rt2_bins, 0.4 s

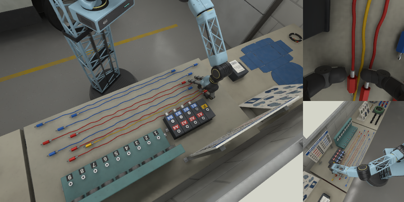R 870 88 6, -3 7 -100, -91 41 5, 22, tips 0 -24 158, 30 124 157, 0 22 160, -30 125 157. Base. Camera 796 -588 907, -19 40 -89, 84 54 6

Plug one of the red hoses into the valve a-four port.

0 128 128 128 128 128 128 229 128 132 128 128 128 128 128 124 128 128 128 128 128 128 128
